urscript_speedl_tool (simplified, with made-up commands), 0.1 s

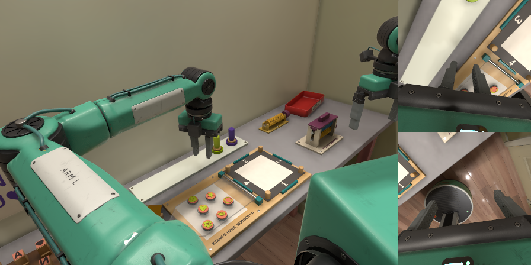R 427 341 584, 0 100 0, 97 0 24, 110. L -22 424 607, 0 100 1, 91 1 -41, 30. Camera 518, -4 51 86, 100 7 0

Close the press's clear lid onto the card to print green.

right: speedl(in_tool([0.000, 0.000, 0.000, 0.00, 0.00, 0.00]), a=5)
right: rq_move(0)
left: speedl(in_tool([-0.243, 0.031, 0.018, 0.04, -0.01, 0.42]), a=5)
left: rq_move(186)
